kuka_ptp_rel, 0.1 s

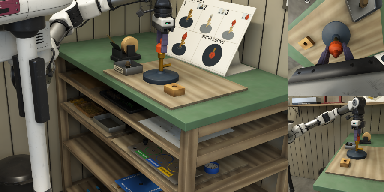R joints -30 107 75 87 73 105 156, 748 -141 134, 0 0 -100, 60 80 0, 40. Torso joints 535. Base. Camera -562 -996 556, 76 54 -37, 59 -81 2

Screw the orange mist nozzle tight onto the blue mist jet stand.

PTP_REL {A1 0.31, A2 -0.02, A3 0.09, A4 -0.36, A5 0.00, A6 0.43, A7 1.59}
GRIP(54.8)
